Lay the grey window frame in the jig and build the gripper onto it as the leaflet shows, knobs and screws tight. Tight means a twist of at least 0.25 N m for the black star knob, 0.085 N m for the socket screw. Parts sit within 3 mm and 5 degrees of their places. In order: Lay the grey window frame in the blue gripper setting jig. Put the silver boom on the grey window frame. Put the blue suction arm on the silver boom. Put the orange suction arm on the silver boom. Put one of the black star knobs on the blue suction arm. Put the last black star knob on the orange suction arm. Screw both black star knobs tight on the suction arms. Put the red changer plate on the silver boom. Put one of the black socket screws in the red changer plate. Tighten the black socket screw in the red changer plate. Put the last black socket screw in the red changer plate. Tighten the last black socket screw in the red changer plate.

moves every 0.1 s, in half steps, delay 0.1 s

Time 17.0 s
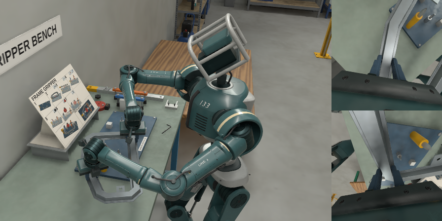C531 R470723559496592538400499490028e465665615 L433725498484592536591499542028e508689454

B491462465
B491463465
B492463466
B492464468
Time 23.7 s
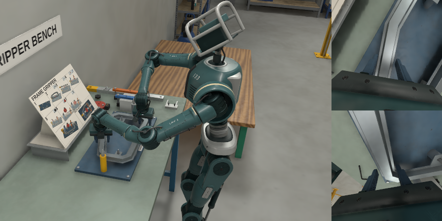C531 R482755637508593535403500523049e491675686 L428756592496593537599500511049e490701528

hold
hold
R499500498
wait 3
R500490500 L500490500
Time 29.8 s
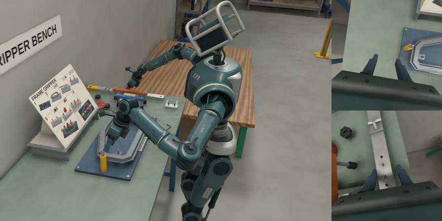C531 R443764751446584510521502598053e533677728 L448707516460592498525513596049e525679473

hold
hold
hold
R504502507502502499460
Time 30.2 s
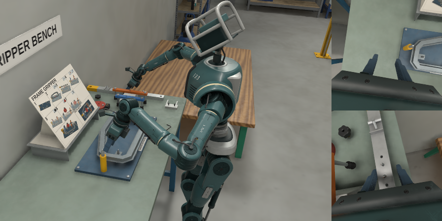C531 R443764751446583511521501598053e533677728 L448707516460592498525513596049e525679473

R504502507502502499460
R504502507501500498460
R505502512501500498460
R503502511500502500490
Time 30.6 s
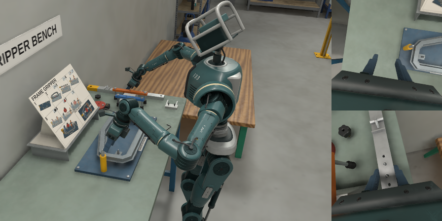C531 R443764751446584511521501598040e533677728 L448707517460592498525513596049e525679473

R502502509500502500490 L500498500
R502502507500502500490
hold
hold
hold
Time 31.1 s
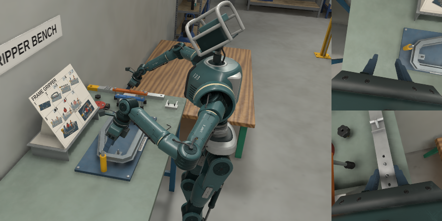C531 R443764751446583511521501598040e533677728 L448707516460592498525513596049e525679473

hold
R503492503
R504480499500500500500
R508452488500496500500
R512420472500492500500e538456520
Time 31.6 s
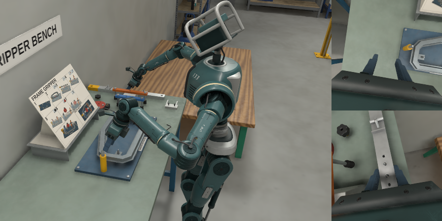C531 R445762750448585510520500598040e536675729 L448707517460592498525513596049e525679473

R515398456501488504500
R525390445500484506500
R527398437500480506500
R525408428500478506500
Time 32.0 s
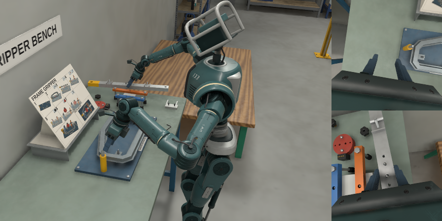C531 R450742739447585504507500600040e549667733 L448707517460592498525513596049e525679473

R526418418498476506500
R526422412498474506500
R527426410501472504500
R525426407501472504500
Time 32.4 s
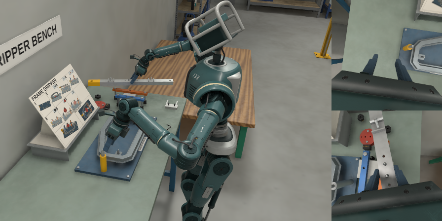C531 R457729721448585493488500599040e558667734 L448707517460592498525513596049e525679473

R521426406498472506500
R520428406498470506500
R518432403498470506500
R515438398498470506500
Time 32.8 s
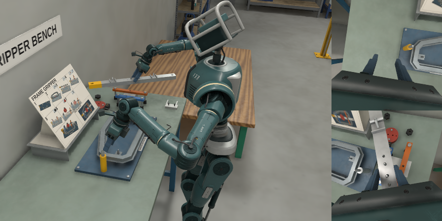C531 R462715698451585480464501593040e560666734 L448707517460592498525513596049e525679473

R512452395498468506500
R511470393499466504500
R509486392499466504500
R506494389499466502500e443484489
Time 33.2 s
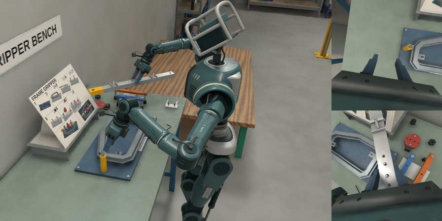C531 R463712675456584468441500581040e552665734 L448707517460592498525513596049e525679473

R499498389499466502500e430478483
R497500391499466502500
R492502393498466501500
R487502394497466503500
